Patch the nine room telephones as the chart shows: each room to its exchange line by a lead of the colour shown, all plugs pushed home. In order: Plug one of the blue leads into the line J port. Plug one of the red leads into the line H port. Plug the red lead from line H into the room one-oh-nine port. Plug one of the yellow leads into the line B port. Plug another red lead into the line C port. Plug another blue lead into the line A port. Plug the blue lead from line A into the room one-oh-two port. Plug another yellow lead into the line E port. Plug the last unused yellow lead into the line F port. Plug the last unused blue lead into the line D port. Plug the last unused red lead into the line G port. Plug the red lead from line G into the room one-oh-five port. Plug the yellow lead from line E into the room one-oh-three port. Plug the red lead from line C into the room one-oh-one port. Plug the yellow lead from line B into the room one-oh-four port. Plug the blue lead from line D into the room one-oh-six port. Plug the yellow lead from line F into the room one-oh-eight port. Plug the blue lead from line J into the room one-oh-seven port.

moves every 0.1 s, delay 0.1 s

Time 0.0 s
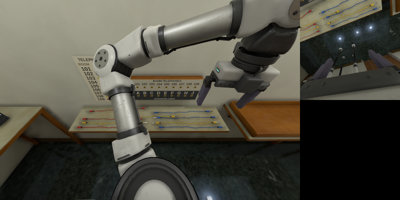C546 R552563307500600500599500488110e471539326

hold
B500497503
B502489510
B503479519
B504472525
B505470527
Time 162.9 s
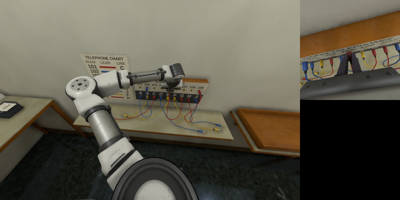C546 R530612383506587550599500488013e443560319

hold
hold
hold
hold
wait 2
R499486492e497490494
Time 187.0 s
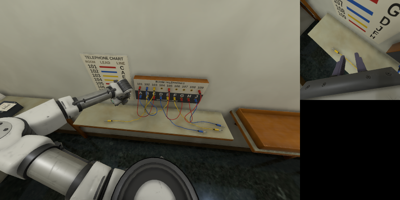C546 R444633370462587533565499576029e415562279

R479526492500481500500e501511508
R480526492500480500500
R480526492500480500500
R479526492500481500500
R478526492500481500500
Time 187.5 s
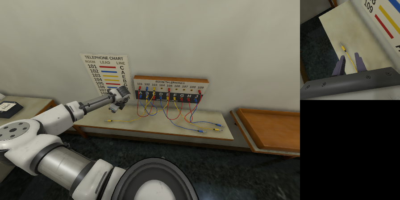C546 R434645366454587519536499593029e415568281

R479526493500481500500e501515507
R480527494499481500500
R482528495499483500500
R485528496500486500500
R492517498501491500500
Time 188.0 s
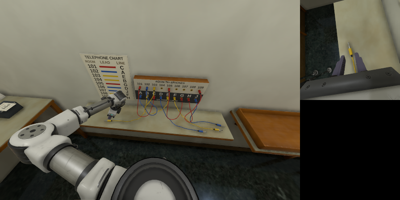C546 R423659363450587502504500600029e415578285

R498506499500497500500
hold
hold
R495512501
R491524502500501500500e501510502
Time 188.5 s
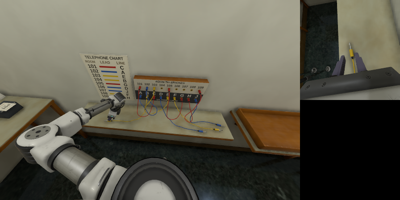C546 R421664363450587499499500600029e415583286

R492526502e502511504
R496520501e502508504
R499514500e501509501
R500508500e501505502
R500504500e500501500
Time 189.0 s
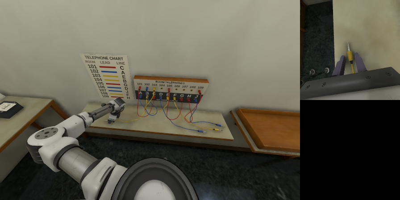C546 R419674363450587500499500600029e416587287

Re500500500
hold
R500501500500500500471
hold
hold
hold
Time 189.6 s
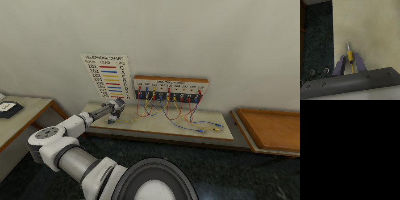C546 R419674363450587499499500600027e416587287

hold
hold
hold
hold
R500490501
R502478501500501500500
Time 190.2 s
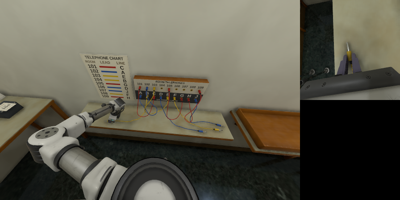C546 R419674363450587500499500600012e416587287

R511468500500507500500
R521465499500514500500
R528465499500518500500e497473491
R531466498500519500500e499472493
R533467498500519500500e499475492
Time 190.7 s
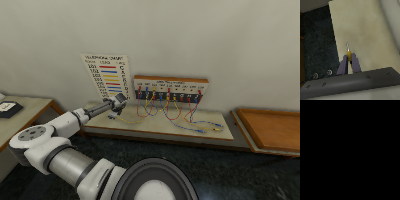C546 R427659363451587509517500599012e415578284

R534469497500518500500e501479495
R535470497500518500500e501480495
R536470497500518500500e502480496
R536471497500519500500e503481497
R537471497500519500500e503482497
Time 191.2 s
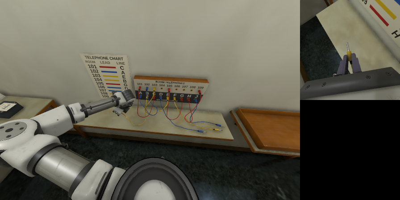C546 R445642361456586525549499587012e415565280

R538472497500518500500e504484500
R538473497500518500500e504484500
R539475498500519500500e505485502
R540475498500519500500
R541476498500519500500
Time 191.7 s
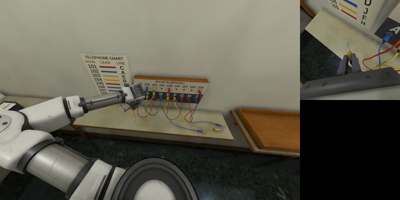C546 R465627360467586539576500565012e417556280

R540478499501518500500
R542480500501518500500e507491511
R543481501500519500500e509490514
R544483503500519500500e510496519
R544486505500519500500e507514526
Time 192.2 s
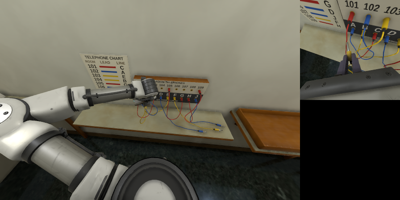C546 R490614359484586549595500532012e422551288

R544491508500518500500e509517530
R543495513500518500500
R539500518501518500500
R532504523501516500500
R520505524500512500500
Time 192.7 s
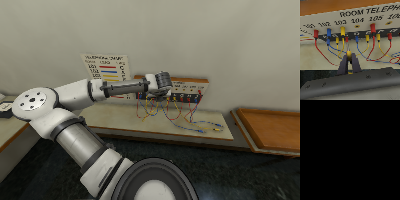C546 R510611365499586552600500501012e427557301

R511504521500507499500e507505511
R504501512501503499500
R501500504
hold
hold
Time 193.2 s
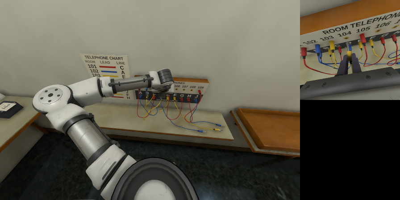C546 R517612373506585552599500489012e430559306

R500500501
R500500504499501500500
R501500507
R501501509
R501500509500500501500
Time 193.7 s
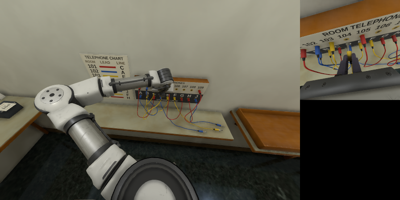C546 R517613374506586551599500488012e431559307

R501500509
R501499508
R501500505
hold
hold
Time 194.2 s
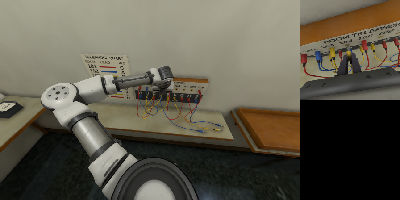C546 R517613379506586551599500488012e433560309

R500500501
R501500505
R501500509
R501500512
R502501514
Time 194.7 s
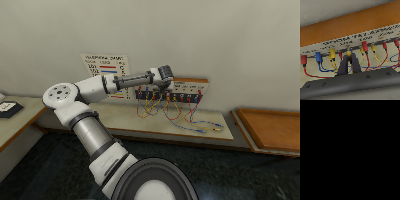C546 R517613381505586551599501488012e434560311

R502500515
R502501516e505499505
R501501512
hold
R501501507
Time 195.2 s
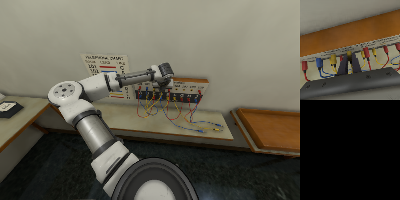C546 R518613384505587550599501488012e435560312

hold
R501501506
R501500503501500500500
R500500500500500500514
hold
hold
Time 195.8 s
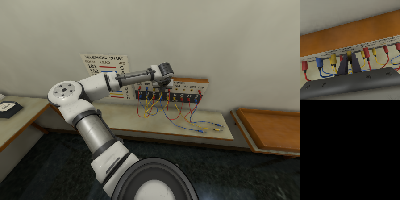C546 R518612384505587549599501489012e435560312

hold
hold
hold
hold
hold
R499486492
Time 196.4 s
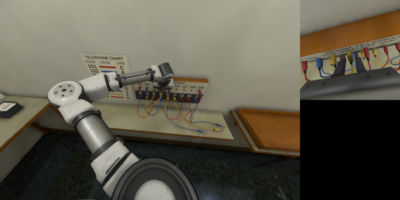C546 R518612384505587550599501488026e435560312

R501474483500502500500
R510479477501508500500e496490491
R521494475501515501500e497497496
R527507475501519502500e499504501
R529514475502519501500e501509504
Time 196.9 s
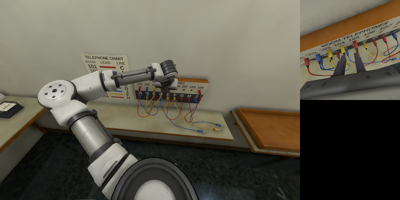C546 R525607372513586549595502470026e433557309

R529517475502519501500e502511506
R529518476502519501500e502511507
R529519477502520502500e504511509
R528520477502520502500e506512510
R528520478502519501500e506511510
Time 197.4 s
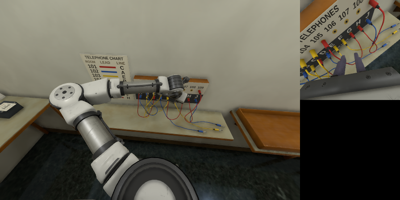C546 R539615361527585546581506441026e435562312

R528521478501519501500
R527522478501519501500
R528523478502519501500
R528523479502519501500
R527524481502519502500e515510515
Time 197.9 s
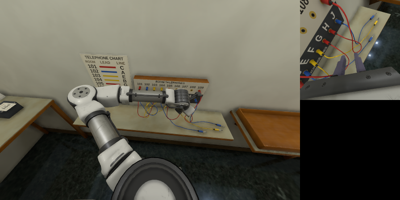C546 R554627349540584537555510417026e440569319

R527524482502519502500e516509515
R528525482502519501500e520512516
R528525484502519501500
R528526486502519501500
R528527488502519501500
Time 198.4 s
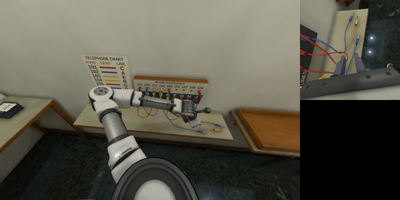C546 R570642339549584523519515403026e452578329

R529528490502519501500
R528529492502519502500
R527530495502519502500e529508514
R523530499502517501500e526508511
R518529502501513501500
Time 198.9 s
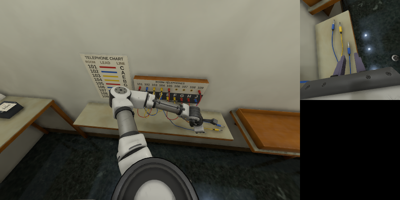C546 R584657335552585508485518403026e467583336

R510518502501507500500
R503507500
R500500500500500500500
R499499500
hold
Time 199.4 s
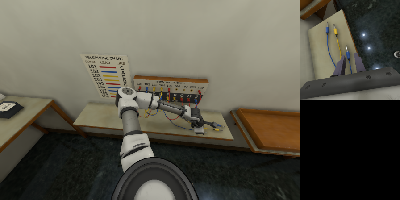C546 R587662336552585505478519404026e470585337

hold
hold
R505512506
R508523512501498499500
R507525511
R503520507
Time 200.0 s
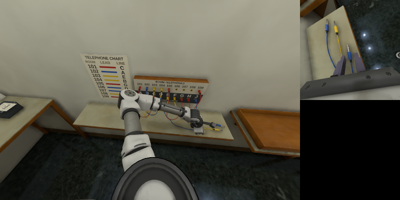C546 R589668339552585506480519404026e472589338

R501514504
R500509502e504501501
R500505501e502499501
hold
hold
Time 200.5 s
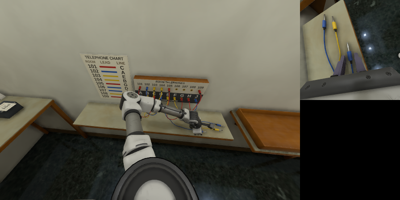C546 R590673340553585506480520404026e474592338

R500502501500500501474
hold
hold
hold
hold
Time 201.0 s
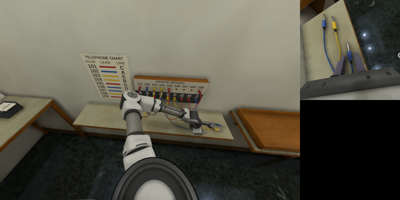C546 R589673340552585506480519404016e474592338

hold
hold
hold
R500490498
R499479496500499499500
R495472493499492499500
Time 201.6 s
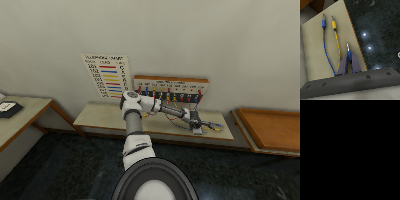C546 R589672340552585506480519404012e474591338

R490471492498484498500
R485470493498481498500
R483471496498481498500e482496493
R482472499498481498500e482494493
R480472502498481499500e484495493
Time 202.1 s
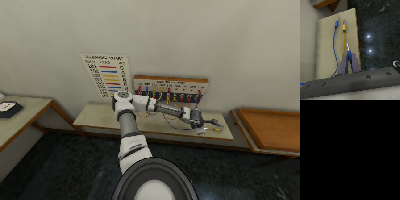C546 R582655337551584519510517402012e463588334

R479473505498481499500e485495493
R479474507498481498500e485491493
R479475509498480498500
R479476510498480498500
R479476512498481499500
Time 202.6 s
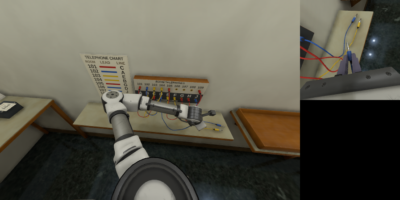C546 R571641340544583534545512411012e455585331

R478476513498481499500
R478477514498481498500
R478478515499481498500
R478479516498481499500
R478479517498480499500e493486496
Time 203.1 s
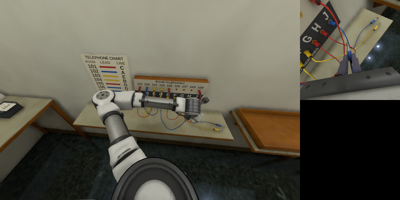C546 R559629348533583545573508432012e450581327

R478480518498480498500e493486495
R479480518498481498500e496487496
R479481519498481498500
R479482521498480499500
R480484523498480499500
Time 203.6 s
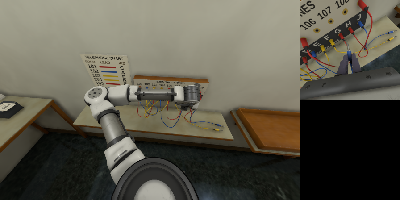C546 R549619357520584550591503459012e447575326

R483484524499482499500
R488489524499486499500
R493493522499490499500e506495503
R497497514500494499500e505495502
hold
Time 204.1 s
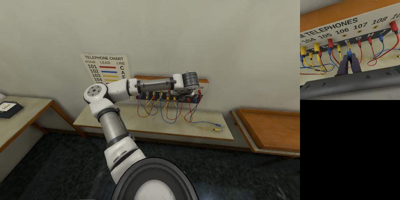C546 R541612369506586551599501487012e449572326

hold
hold
hold
R501501504499501500500
R501501507
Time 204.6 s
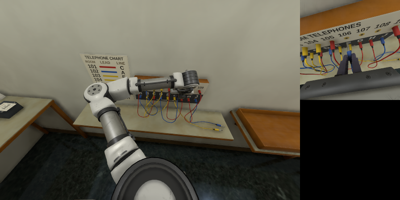C546 R541612370506585552599500489012e449572326

R501501508499501500500
R501500508
R501500508
R501500507
R501500507
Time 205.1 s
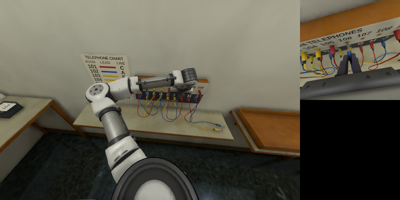C546 R542612374506586551599500488012e450572327

R501500507
R501500504
R501499503
hold
hold
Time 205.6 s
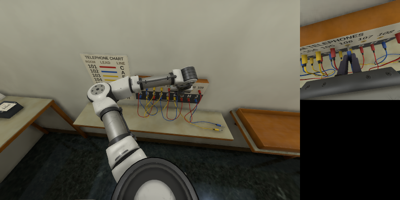C546 R542612376506586550599500488012e451573328

hold
R501500504
R501500507
R501500508
R501500508
R501500508
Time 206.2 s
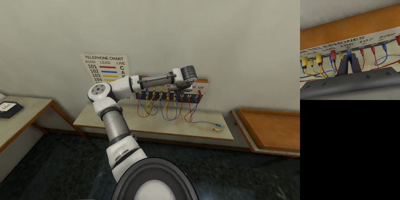C546 R542612378506586550599500488012e451573328

R501501510
R501501510
R502501512
R501501511
R501501511e501496500
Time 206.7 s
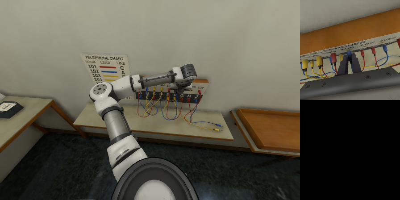C546 R543612381506587550599500488012e453573329

Re501497500
hold
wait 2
R501500503501500500500
R500500500500501500514
hold
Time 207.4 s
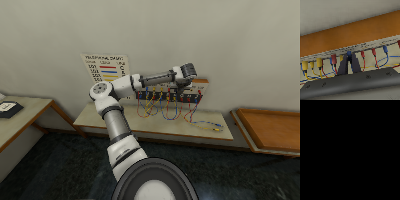C546 R543612381505587549599501488012e453572329

hold
hold
R500500499
hold
R500500500
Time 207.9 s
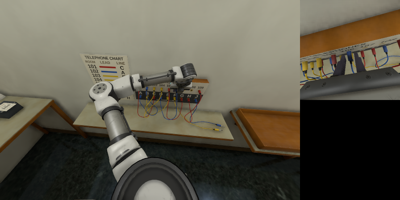C546 R543612381506587549599500487026e452572329

hold
hold
R499486492
R501474483500501500503
R511480474500507500500
R524495468500514500500e505496502
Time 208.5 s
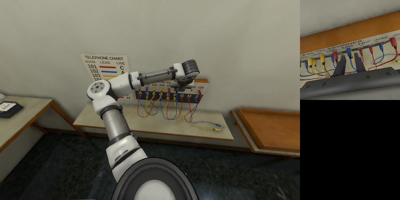C546 R543605376507587549599500486026e452570328

R533507467500517500500e510502506
R537513470500518500500e514506509
R539517472500519500500e518510511
R540519475500519500500e521511512
R541520476500518500500e521510512
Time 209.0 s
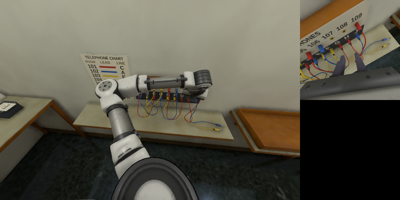C546 R561610360522587545589501455029e458571331

R541520478499518500500
R541520480500519500500
R542521482500519499500
R542522483500518499500e528514510
R543522484500518500500e530512510
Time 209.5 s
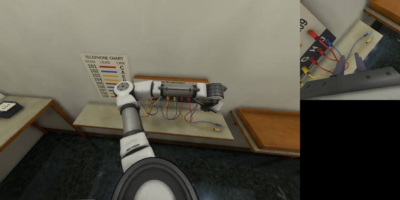C546 R583622349536587534569500427029e471578338

R543523486500518500500e531511508
R542525487500519500500e531515506
R542523490500519499500e532515504
R542524491500518499500e533515503
R542527493500518500500e533516502
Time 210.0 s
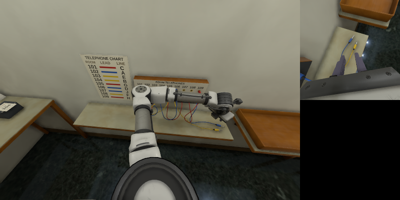C546 R606635342545587520540500408029e488586341

R542528495500518500500e535518500
R540528499500518499500e534518498
R536531503500518499500e531517497
R524534511500518500500
R510536517500518500500
